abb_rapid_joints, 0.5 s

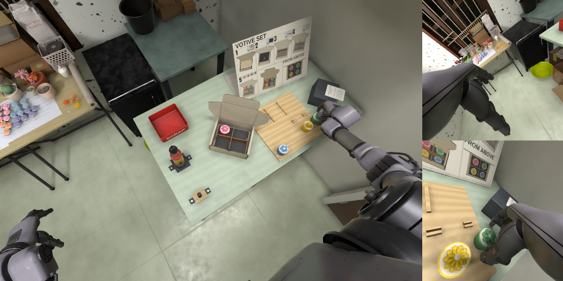R joints -16 45 54 20 -22 56, 256 -739 54, 0 0 -100, 58 -82 0, 41, tips 15 8 124, 24 85 126, 5 44 74, -11 40 66, -27 38 59. L joints 1 25 108 21 -70 8, 487 386 229, 0 0 -100, -100 0 0, 96, tips 15 12 123, 26 -105 124, 5 -106 125, -16 -106 122, -40 -102 103. Torso joints 643. Base. Camera 205 -34 930, 29 -22 -93, -60 -80 0
T_ROB_R: MoveAbsJ [-15.6,44.6,54.1,20.2,-21.6,56.1], vmax, fine, tool0;
T_ROB_R: g_MoveTo 41.1;
T_ROB_R: Set_thumb [15.1,8.2,124.1];
T_ROB_R: Set_index [23.9,84.7,125.9];
T_ROB_R: Set_middle [5.0,43.9,74.2];
T_ROB_R: Set_ring [-11.3,40.2,65.7];
T_ROB_R: Set_little [-27.1,37.7,59.1];
T_ROB_L: MoveAbsJ [0.5,24.9,108.4,21.0,-70.5,8.1], vmax, fine, tool0;
T_ROB_L: g_MoveTo 96.0;
T_ROB_L: Set_thumb [15.0,12.0,123.1];
T_ROB_L: Set_index [25.9,-105.4,124.4];
T_ROB_L: Set_middle [5.0,-106.2,125.3];
T_ROB_L: Set_ring [-16.1,-106.3,121.7];
T_ROB_L: Set_little [-39.7,-102.0,103.2];
Set_torso [642.9];
Set_base [0.0,0.0,0.0];

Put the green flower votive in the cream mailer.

T_ROB_R: MoveAbsJ [-14.9,44.0,53.1,19.5,-21.2,55.9], vmax, fine, tool0;
T_ROB_R: g_MoveTo 31.4;
T_ROB_R: Set_thumb [15.1,17.0,124.1];
T_ROB_R: Set_index [23.4,79.2,125.4];
T_ROB_R: Set_middle [5.0,43.9,73.4];
T_ROB_R: Set_ring [-11.5,40.5,65.4];
T_ROB_L: MoveAbsJ [0.5,25.0,108.4,21.1,-70.5,8.1], vmax, fine, tool0;
